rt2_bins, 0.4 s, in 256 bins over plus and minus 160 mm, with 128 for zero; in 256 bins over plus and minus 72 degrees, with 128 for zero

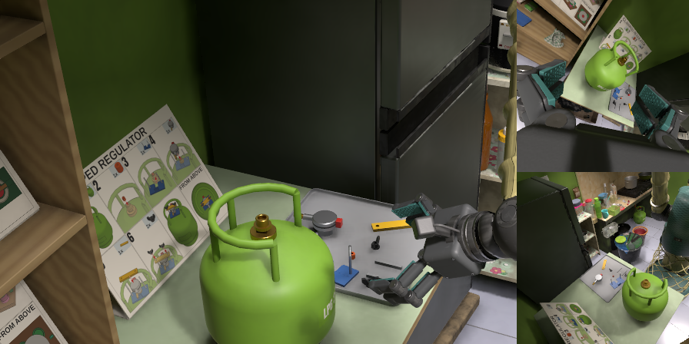R 443 205 415, 81 -20 -54, 5 -91 41, 112. Camera 131 1133 1167, 41 -74 -53, -89 -45 -7

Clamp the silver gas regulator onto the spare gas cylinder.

0 154 103 132 128 136 132 0
